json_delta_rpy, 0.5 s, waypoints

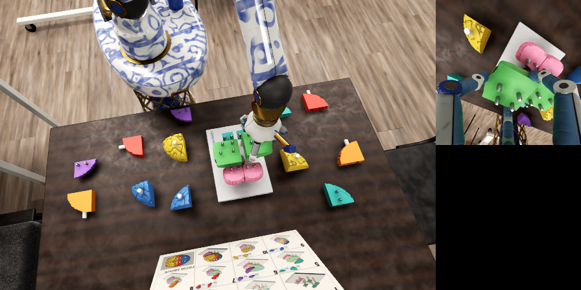R 490 177 900, 0 0 -100, -26 -96 0, 78, tips 0 -45 146, 41 23 146, -42 24 146. Base. Camera 707 -29 1566, -36 14 -92, 43 90 -3

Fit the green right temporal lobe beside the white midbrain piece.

{"arm": {"position": {"x": -0.1, "y": -1.4, "z": -3.2}, "rotation": {"roll": 0.3, "pitch": -0.3, "yaw": -0.2}, "grip": 0.44, "thumb": {"thumb_x": 0.0, "thumb_y": 15.1, "thumb_z": -3.4}, "index": {"index_x": -22.3, "index_y": -10.9, "index_z": -5.0}, "middle": {"middle_x": 23.0, "middle_y": -10.1, "middle_z": -5.0}}, "base": {"forward": 0.0, "left": -0.1, "turn_left": 0.0}}
